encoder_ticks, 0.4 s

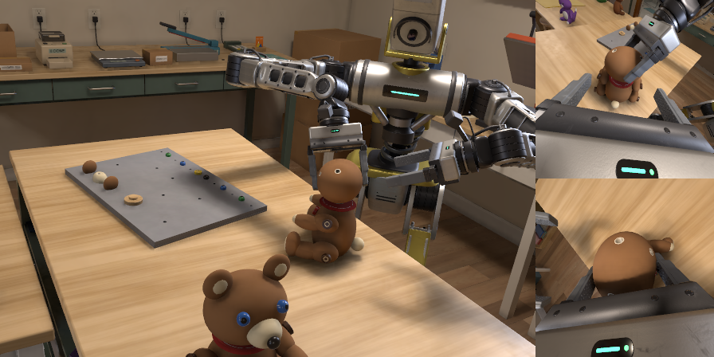R joints 100 41 -91 105 -104 63 58, 536 -94 164, 52 29 -80, 23 -95 -19, 94. L joints 81 30 -67 69 -49 69 -62, 542 17 214, -6 -90 -43, -100 6 0, 110. Torso joints 358. Base. Camera 1607 17 625, -89 -22 -40, -28 96 8
3185,2519,1009,3242,868,2769,2711,94,2972,2386,1281,2830,1494,2828,1343,110,358,0,0,2048

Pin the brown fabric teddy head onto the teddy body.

3162,2519,997,3244,845,2750,2719,84,2972,2383,1281,2824,1494,2831,1341,110,357,0,0,2048
